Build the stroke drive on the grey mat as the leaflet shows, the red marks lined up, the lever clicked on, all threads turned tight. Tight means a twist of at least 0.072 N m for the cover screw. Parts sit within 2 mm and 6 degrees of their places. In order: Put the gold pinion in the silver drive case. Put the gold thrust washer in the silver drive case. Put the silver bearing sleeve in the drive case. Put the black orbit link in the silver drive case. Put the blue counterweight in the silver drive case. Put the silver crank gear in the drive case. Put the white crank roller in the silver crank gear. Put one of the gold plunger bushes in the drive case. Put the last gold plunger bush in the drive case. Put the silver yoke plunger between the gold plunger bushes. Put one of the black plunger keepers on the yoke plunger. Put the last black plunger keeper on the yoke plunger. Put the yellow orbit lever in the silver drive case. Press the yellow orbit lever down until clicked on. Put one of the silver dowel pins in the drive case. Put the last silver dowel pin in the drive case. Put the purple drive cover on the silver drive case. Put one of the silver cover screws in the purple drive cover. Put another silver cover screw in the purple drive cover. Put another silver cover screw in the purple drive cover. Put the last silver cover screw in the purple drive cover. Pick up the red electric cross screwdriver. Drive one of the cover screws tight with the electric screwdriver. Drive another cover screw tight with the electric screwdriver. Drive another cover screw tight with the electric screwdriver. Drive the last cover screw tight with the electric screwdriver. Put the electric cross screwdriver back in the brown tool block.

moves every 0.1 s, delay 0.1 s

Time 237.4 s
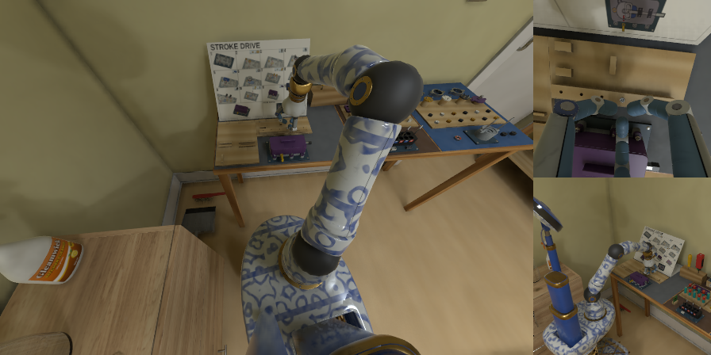C557 R518628404491598519595514472016t500484633i513508632m486508633e542539317 E486557

hold
hold
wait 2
R499507501
R499514502
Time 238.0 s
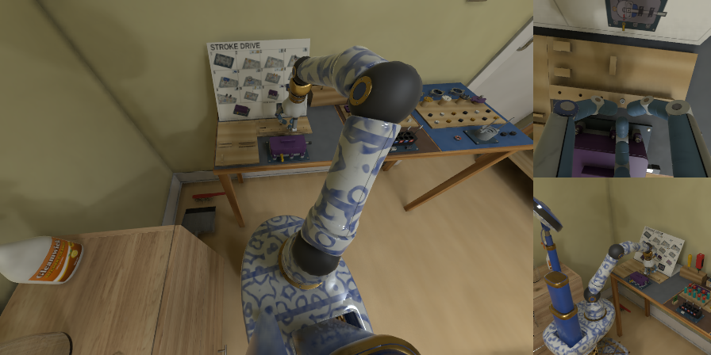C557 R518628404491598519595514472016t500484633i513508632m486508633e542539318 E486557

R499515503
R499511502
R500507501
R500503500501500500500e504502500
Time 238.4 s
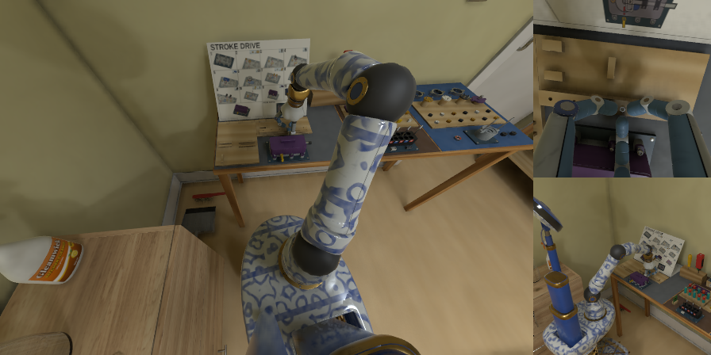C557 R518634405491598519595514472016t500484633i513508632m486508633e542541321 E486557

Re504501500
hold
hold
Rt500504499i498498500m501500501
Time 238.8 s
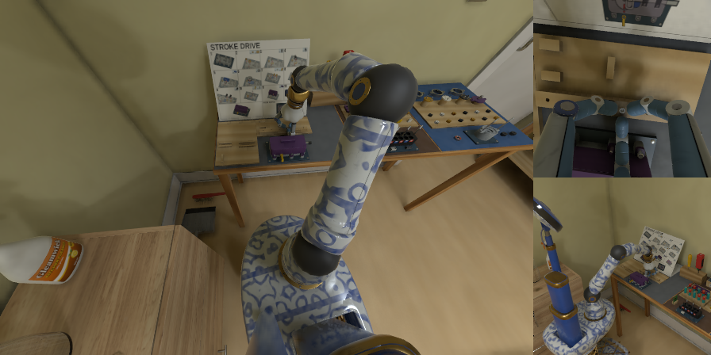C557 R518634405491598519595514472015t500484633i513508632m487507632e543541321 E486557

Rt500506500i496497500m503498501
hold
Rt500505500i496498500m503498501
Rt500505500i496498500m504498501
Rt500503500i496498500
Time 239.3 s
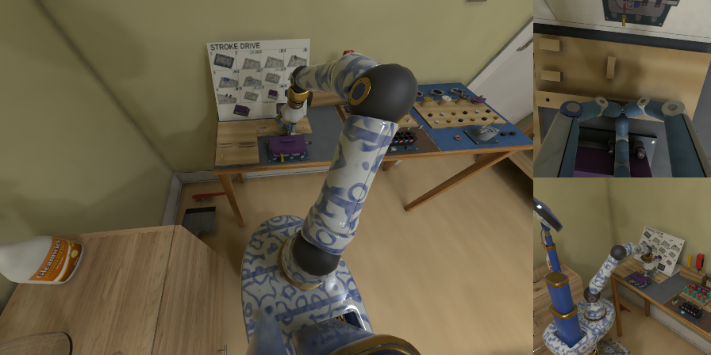C557 R518634405491598519595514472006t500490633i510505633m489506632e543541321 E486557

R500501501t500499500i500500499m504498501
Rt500502499i498499498m501499499
Rt500503498i496498497m503499498
R500498500m501500498
